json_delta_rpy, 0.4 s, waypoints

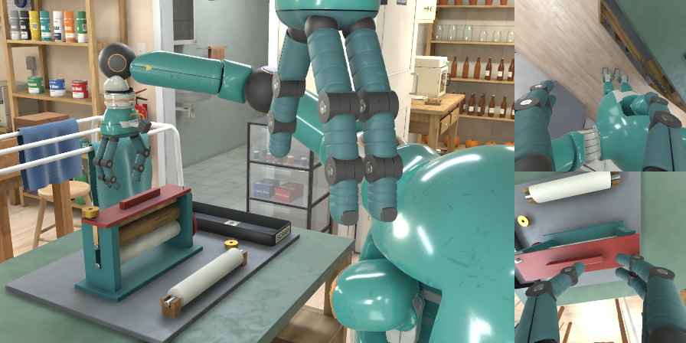R 421 -576 1101, 0 1 -100, 78 62 0, 44, tips 0 -31 146, 12 30 147, -12 30 147. L 317 195 1325, 0 0 -100, 0 -100 0, 126, tips 0 75 145, 12 -74 147, -12 -74 147. Base. Camera 449 521 1416, -26 -93 -27, -96 27 1

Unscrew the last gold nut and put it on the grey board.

{"right": {"position": {"x": 67.9, "y": 28.2, "z": 0.2}, "rotation": {"roll": -0.5, "pitch": -0.3, "yaw": -18.9}, "grip": 0.36, "thumb": {"thumb_x": 0.0, "thumb_y": 0.0, "thumb_z": 0.1}, "index": {"index_x": 0.0, "index_y": -0.2, "index_z": 0.0}, "middle": {"middle_x": 0.0, "middle_y": 0.5, "middle_z": -0.1}}, "left": {"position": {"x": -0.1, "y": 0.1, "z": 0.0}}}
